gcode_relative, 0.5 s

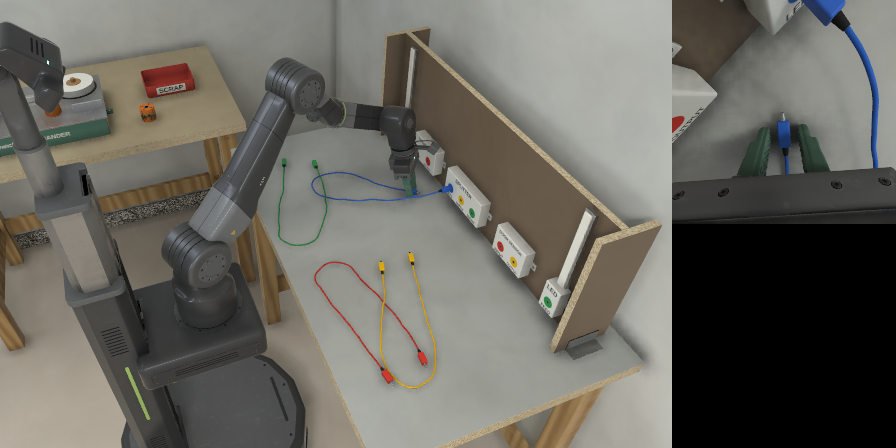R 693 154 834, 18 -15 -97, -64 -76 0, 30. Base. Camera 9 -954 1902, 28 68 -68, 93 -38 0

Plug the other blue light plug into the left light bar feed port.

G91 G1 X-0.3 Y0.9 Z0.1 A0.0 B0.0 C0.0 S1.9
